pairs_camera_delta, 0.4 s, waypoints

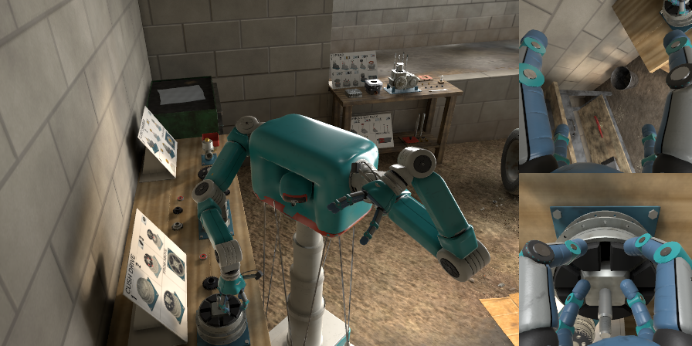R -83 419 1322, 4 85 52, -59 44 -67, 51, tips 0 -32 123, 32 0 123, 0 32 123, -33 0 123. L 214 122 975, -72 69 8, -27 -39 88, 126, tips 0 73 123, 73 0 123, 0 -73 123, -73 0 123. Base. Camera 1161, -3 -85 -52

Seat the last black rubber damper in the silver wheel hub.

R: position x=+18 y=-3 z=+0 rotation rx=-0.4 ry=+0.0 rz=+0.0 grip=+1 thumb thumb_x=+0 thumb_y=-1 thumb_z=+0 index index_x=+0 index_y=+0 index_z=+0 middle middle_x=+0 middle_y=+1 middle_z=+0 ring ring_x=+0 ring_y=+0 ring_z=+0 | L: position x=+1 y=-1 z=+0 ring ring_x=+0 ring_y=+0 ring_z=+0 | base forward=+1 left=+0 turn_left=+0.0
